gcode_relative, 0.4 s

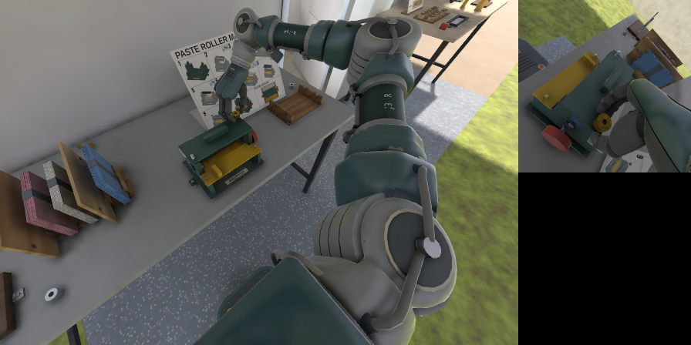R 526 -294 156, 0 0 -100, -20 98 0, 30, tips 15 24 124, 24 68 125, 7 69 125, -10 43 56, -22 42 51. Base. Head -39 57. Camera 106 -47 547, 42 -35 -84, -63 -77 0

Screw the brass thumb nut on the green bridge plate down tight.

G91 G1 X-0.7 Y0.7 Z0.3 A0.4 B0.6 C46.3 S30.2
M100 (middle) -1.0 -0.5 -0.2
M100 (ring) 0.1 -3.1 8.0
M100 (little) 0.0 -0.6 5.4
